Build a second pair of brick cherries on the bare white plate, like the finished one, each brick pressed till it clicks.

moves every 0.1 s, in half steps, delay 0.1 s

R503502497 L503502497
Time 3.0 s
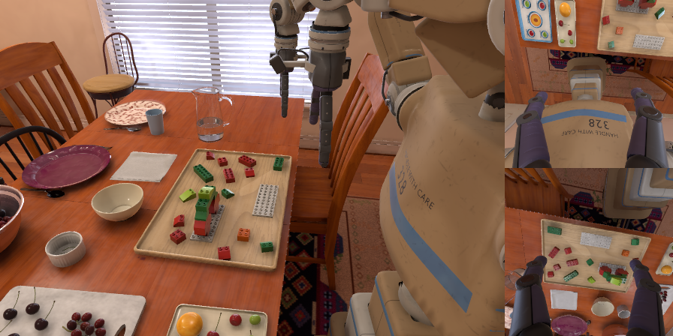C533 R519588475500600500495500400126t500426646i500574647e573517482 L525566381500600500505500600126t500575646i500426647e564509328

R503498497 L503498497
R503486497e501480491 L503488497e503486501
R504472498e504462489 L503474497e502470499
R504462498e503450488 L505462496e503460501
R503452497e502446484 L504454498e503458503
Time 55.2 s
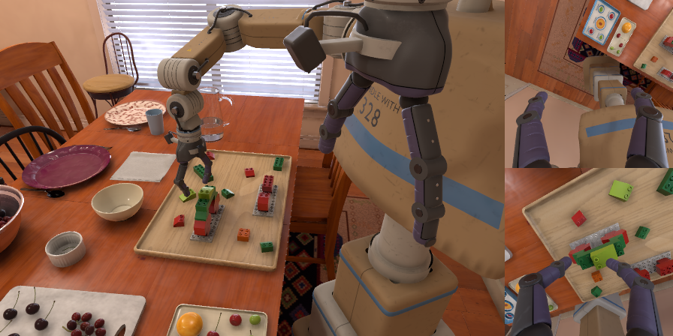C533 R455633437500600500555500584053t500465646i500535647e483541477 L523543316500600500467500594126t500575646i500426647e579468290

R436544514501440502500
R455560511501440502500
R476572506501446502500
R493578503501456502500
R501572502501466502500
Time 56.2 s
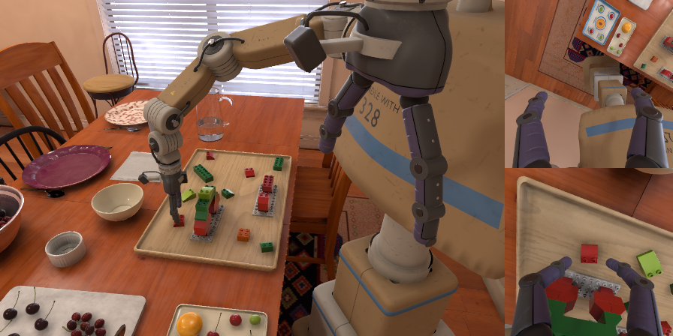C533 R441659440500600500490500599053t500465646i500535647e479554460 L523543316500600500467500594126t500575646i500426647e579468290

hold
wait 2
R504518498t500505500i500495500
R502534499
R502532499t500505500i500495500
R502522499t500505500i500495500
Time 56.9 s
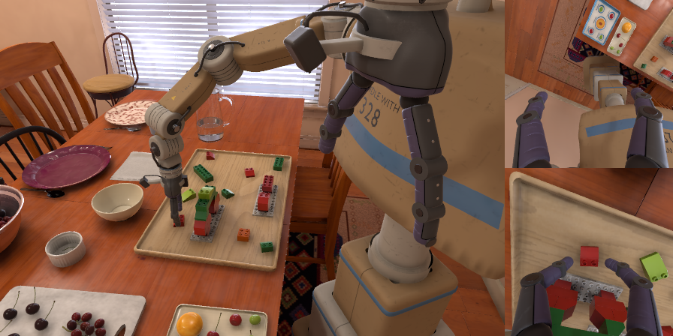C533 R441662440500600500490500599047t500469646i500532647e479557458 L523543316500600500467500594126t500575646i500426647e579468290

R502512499t500505500i500495500
Rt500505500i500495500
Rt500505500i500495500
Rt500505500i500495500
Rt500505500i500495500
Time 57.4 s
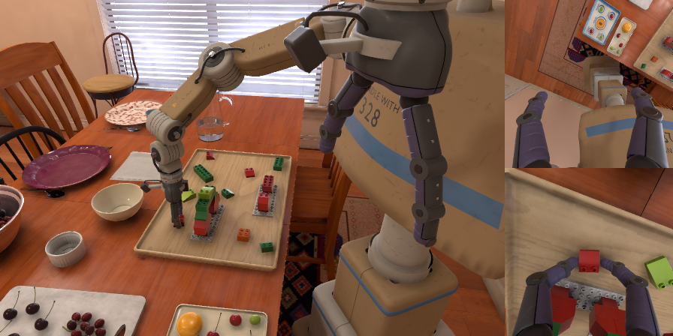C533 R441665440500600500490500599033t500476646i500525647e479559456 L523543316500600500467500594126t500575646i500426647e579468290

Rt500501500i500499500
Rt500510496i500484494
Rt500520491i500470486
Rt500527487i500460479
R504494500i500462480
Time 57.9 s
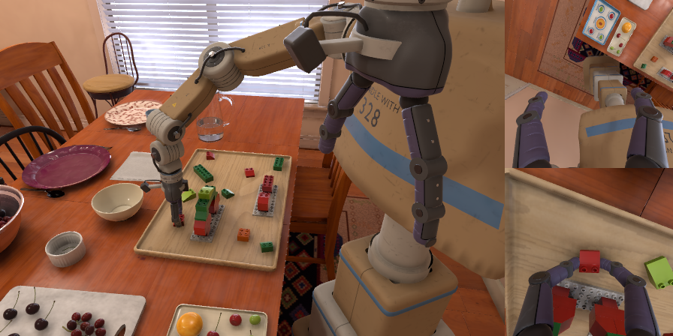C533 R441665440500600500490500599025t500480645i500522646e479559456 L523543316500600500467500594126t500575646i500426647e579468290

R505486502500504500500i500461480
R510478513500512500500
R516472528500522500500
R528468549500534500500
R536468567500544500500
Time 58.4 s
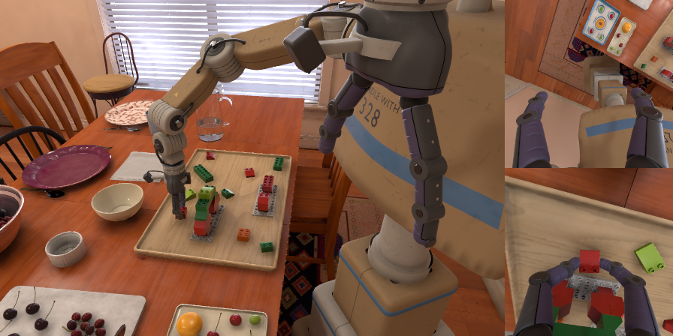C533 R443660444499600500502500600025t500480645i500521646e480555463 L523543316500600500467500594126t500575646i500426647e579468290

R545474585500554500500
R553478599500564500500
R561482602499568498500
R567484595499568498500
R577484578500566500500
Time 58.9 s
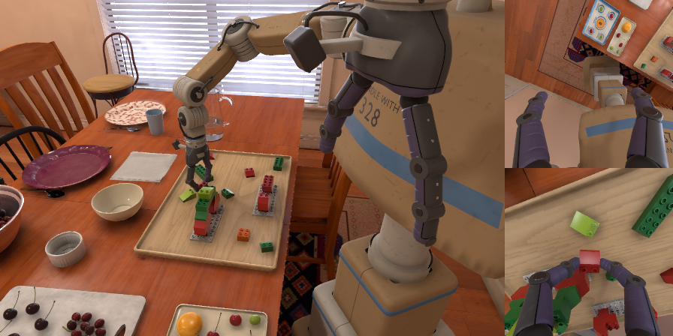C533 R457653469500600500555500584025t500480645i500521646e492550488 L523543316500600500467500594126t500575646i500426647e579468290

R587484561500566500500
R600484540500568500500
R612486523500568500500
R620486510499568498500
R620490501499566498500
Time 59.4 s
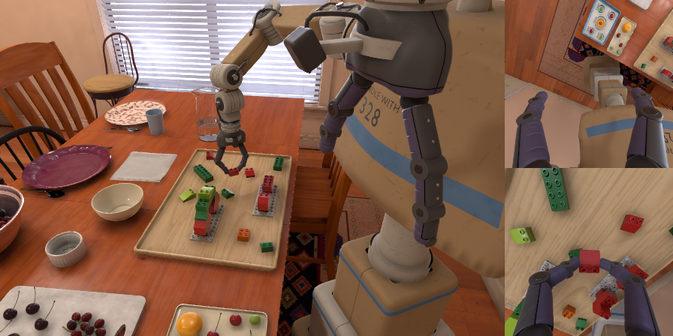C533 R483649482499600500594501535025t500480645i500521646e512544506 L523543316500600500467500594126t500575646i500426647e579468290

R608498497499560498500
R590506496499550498500
R571512498499538498500
R551516498498528501500
R530516498498516501500
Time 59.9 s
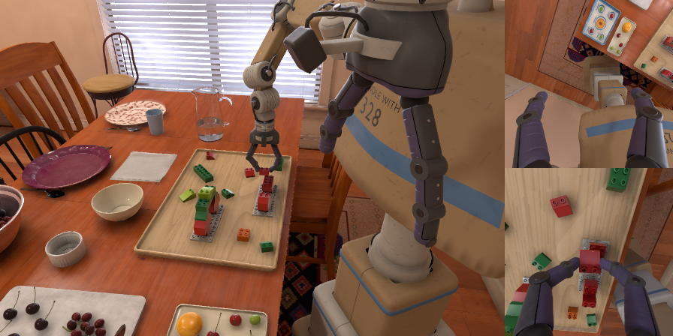C533 R507649481500600500599500489025t500480645i500521646e526538512 L523543316500600500467500594126t500575646i500426647e579468290

R513514499500506500500
R504510500
hold
hold
hold
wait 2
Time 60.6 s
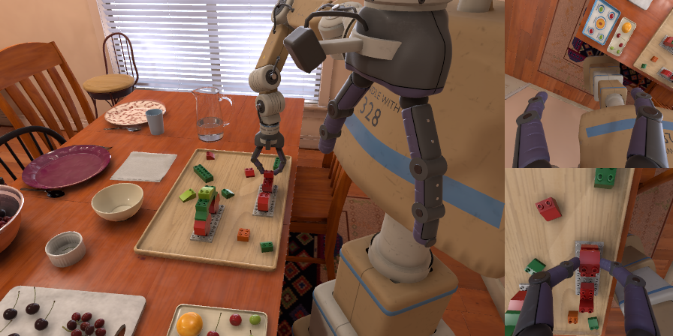C533 R509651481500600500599500484025t500480645i500521646e526539512 L523543316500600500467500594126t500575646i500426647e579468290

hold
R501512497
R498520496502502499500
R504516498
R507504501
hold
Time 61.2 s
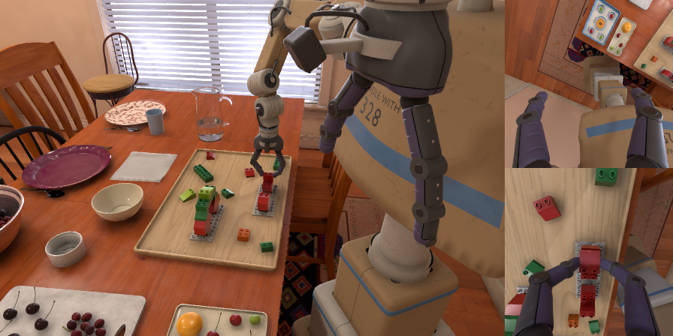C533 R509653481500600501599500483025t500480645i500521646e524540511 L523543316500600500467500594126t500575646i500426647e579468290

R505502502
R500502500
R497504497
R498508496
R501514497
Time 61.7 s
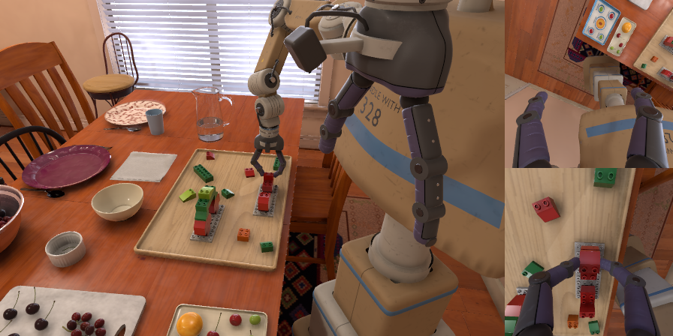C533 R509654481500600501599500483025t500480645i500522646e524540511 L524543316500600500467500594126t500575646i500426647e579468290

R502520499
R502522499
R503520497
hold
hold
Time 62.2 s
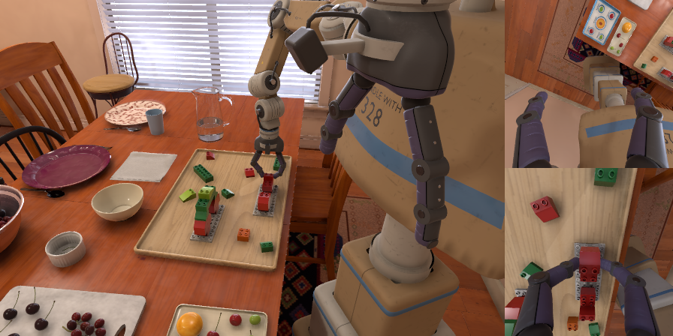C533 R509655481500600501599500483024t500480644i500521645e523541511 L524543316500600500467500594126t500575646i500426647e579468290

R501512497t500514495i500479493
R501506497t500501500i500499500
R501504497t500498500i500502500
R501502497t500496500i500503500
R504494498t500489500i500509500
R504484498501498502500t500487501i500511501
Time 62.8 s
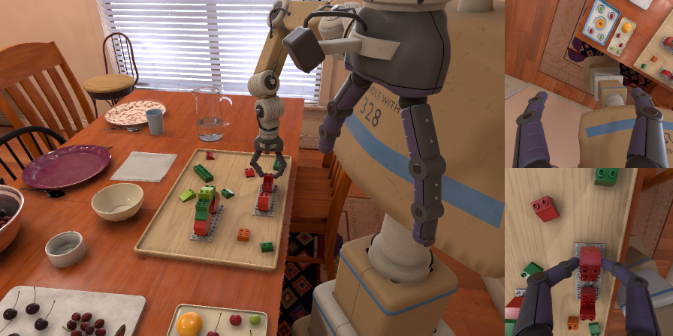C533 R509655481500600501599500483030t500478645i500525646e523541511 L523543317500600500467500594126t500575646i500426647e579468290

R503474501501494502500i500509501e530486509
R498468505500490500500i500504501
R488470518498486501500i500501500
R479476531500482500500
R466494547500476500500
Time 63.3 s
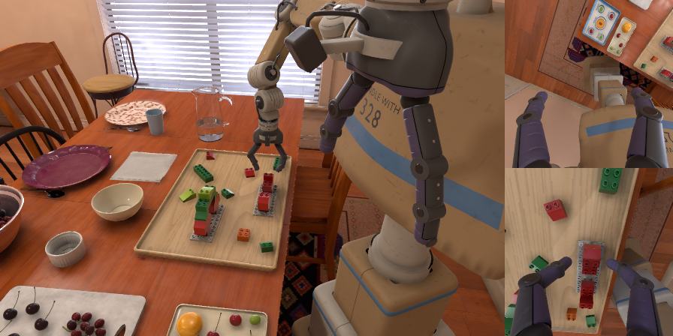C533 R508648483499600501600501490053t500465646i500535647e529537513 L523543316500600500467500594126t500575646i500426647e579469290

R458514559500472500500
R455532563500474500500
R459544561500478500500
R469544548500482500500
R476536534501486502500
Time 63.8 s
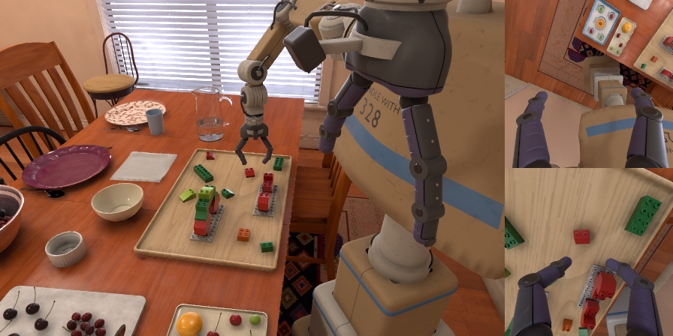C533 R497652499500600500599500513053t500465646i500534646e526539512 L523543316500600500467500594126t500575646i500426647e579469290

R489526520
R497518508501498502500
R501510502
hold
hold
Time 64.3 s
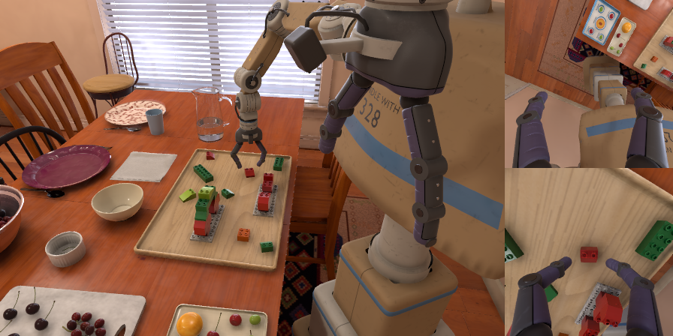C533 R493659504500600500598500519053t500465646i500534646e522542510 L523543316500600500467500594126t500575646i500426647e579469290

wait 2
R502518499t500504500i500495500
R502534499500498500500
R502534499t500504500i500495500
R502522499t500504500i500495500
R502512499t500504500i500495500
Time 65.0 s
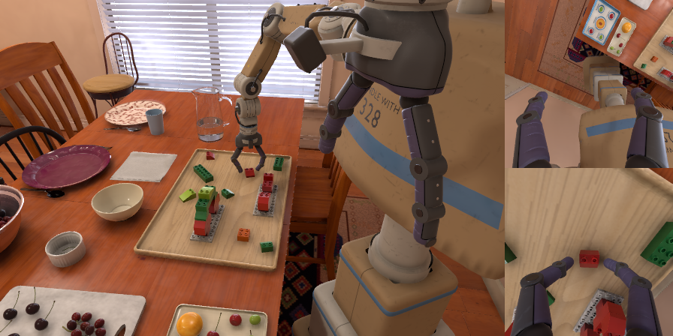C533 R493664504500600500598500520045t500469646i500530647e518545509 L523543316500600500467500594126t500575646i500426647e579469290

R502504499t500504500i500495500
Rt500504500i500495500
Rt500504500i500495500
Rt500504500i500495500
Rt500504500i500495500
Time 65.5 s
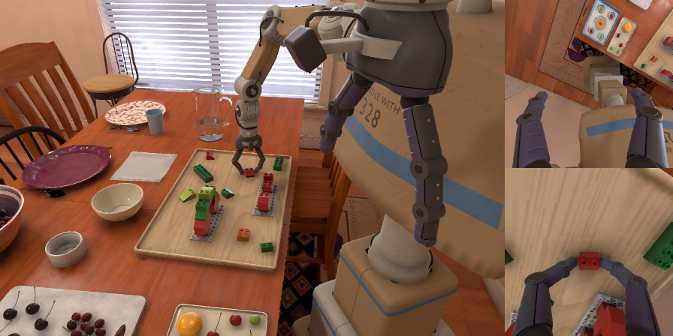C533 R493665504500600500598500520032t500475646i500523647e518546508 L523543316500600500467500594126t500575646i500426647e579469290

Rt500499500i500499500
Rt500509497i500484494
R502500499t500520492i500470486
R502494499t500528488i500462479
R503484497500502500500t500527488i500464480
R506472493500504500500t500527488i500463480
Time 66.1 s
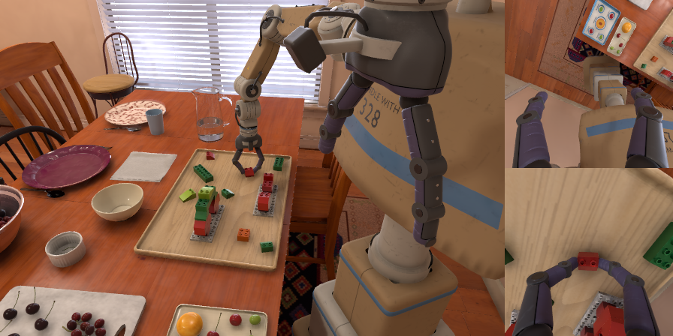C533 R493665504500600500598500520025t500478645i500519646e518545508 L523543316500600500467500594126t500575646i500426647e579469290

R511460484500506500500
R517448469500512500500
R526442454500516500500
R534440433500520500500
R542446421499522498500e533488510 Le500496504
